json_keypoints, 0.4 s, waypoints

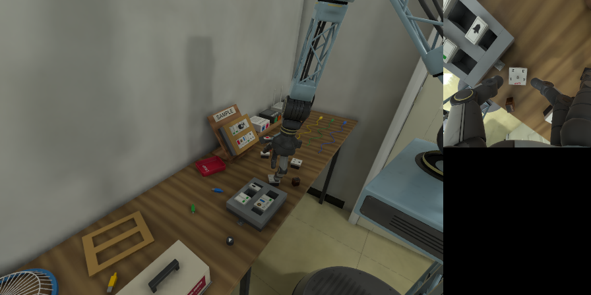R 512 77 874, 8 11 -99, 77 -63 0, 56, tips 0 -41 176, 30 124 157, 0 39 178, -30 123 159. Camera 87 687 1431, 67 -52 -53, -62 -79 -2
{"arm": {"points": [502.2, 64.0, 992.7, 482.8, 101.3, 873.9, 541.8, 53.0, 873.7], "thumb": [0.0, -40.8, 175.9], "index": [30.3, 124.5, 157.1], "middle": [0.0, 38.8, 178.0], "ring": [-30.3, 122.7, 158.8]}}

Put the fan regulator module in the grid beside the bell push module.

{"arm": {"points": [502.9, 63.9, 977.5, 485.1, 99.9, 858.8, 541.1, 54.1, 858.5], "thumb": [0.0, -38.8, 176.0], "index": [30.3, 124.7, 156.9], "middle": [0.0, 36.3, 178.0], "ring": [-30.3, 125.2, 156.4]}}
